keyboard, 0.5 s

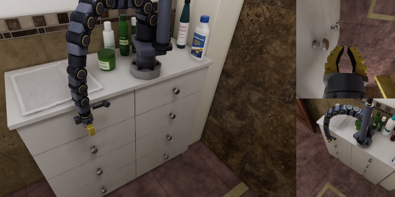R -227 624 546, 5 100 3, 51 0 -86, 10. Camera 705, 2 63 78, 100 -3 0

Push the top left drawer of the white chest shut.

> d25 r90 s42 k1 j2 z76
